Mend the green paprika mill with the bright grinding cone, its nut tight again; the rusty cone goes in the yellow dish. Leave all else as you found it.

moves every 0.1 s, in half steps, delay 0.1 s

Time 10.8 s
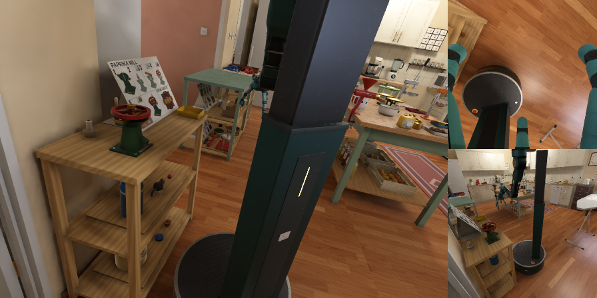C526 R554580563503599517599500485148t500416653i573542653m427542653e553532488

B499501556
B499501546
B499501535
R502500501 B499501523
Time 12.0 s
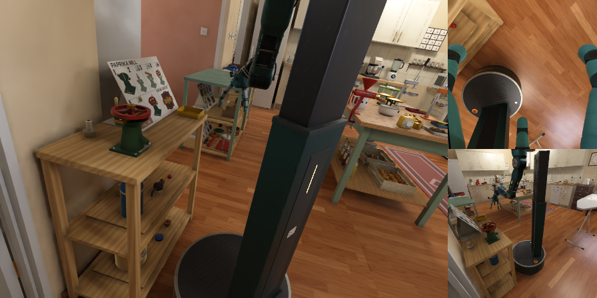C526 R530580561499599517600500504148t500416653i573542653m427542653e541532487

R500468500e500466500
R500454500e500456500
R501448498e500456500
R500450500e500458500
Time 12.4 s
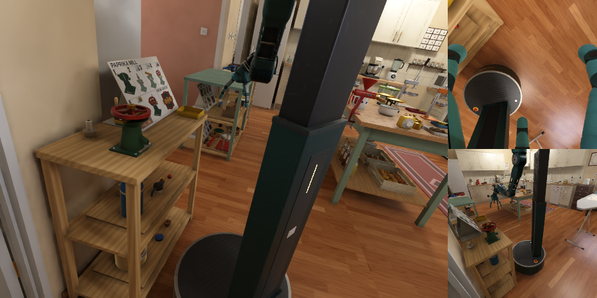C526 R530572561499599517600500504148t500416653i573542653m427542653e541526487

R500458500e500460500
R500470500e498460499
R500486500e499474497
hold
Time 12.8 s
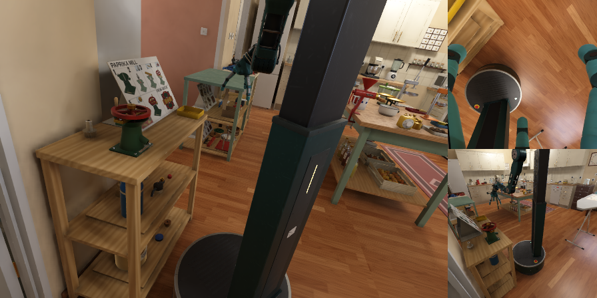C526 R530564561499599517600500504148t500416653i573542653m427542653e541516487

hold
hold
hold
R481496481502498501500t500503500i498499500m502499500
R463492462502496504500t500508500i493496500m507496500
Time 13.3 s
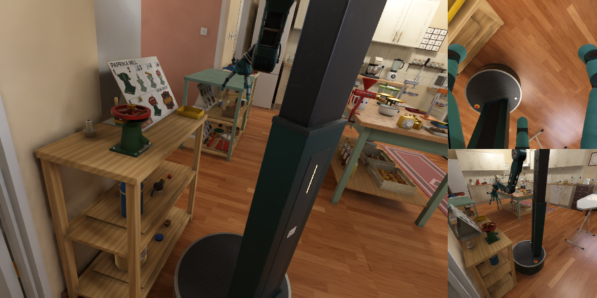C526 R530564561499599517600500504148t500416653i573542653m427542653e540517486

R445488441501494506500t500512500i490494500m510494500
R434486429501494506500t500510500i490495500m509495500
R428486420503494507500t500508500i491495500m509495500
R428486420503492507500t500505500i491495500m509495500
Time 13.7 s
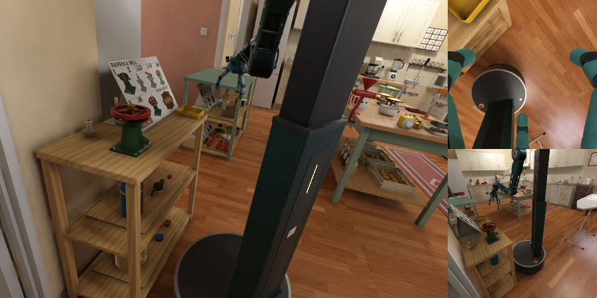C526 R519562550495598518600503508128t500428653i563536653m437536653e537521476

R428484423503492507500t500505500i491495500m509495500
R428484423502492508500t500506500i491495500m509495500
R427486422502492508500t500507500i490495500m509495500
R427486422502492508500t500508500i490494500m510494500
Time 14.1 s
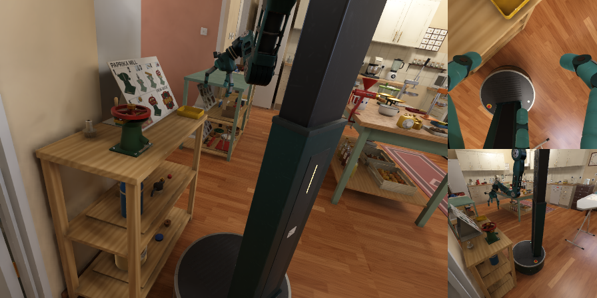C526 R503558533490597521599508514107t500435653i552530653m448530653e534526462

R427486422502492508500t500508500i490494500m510494500
R428484423500492507500t500508500i490494500m510494500
R428484423498492506500t500508500i490494500m510494500
R428486423497492508500t500508500i489494500m511494500
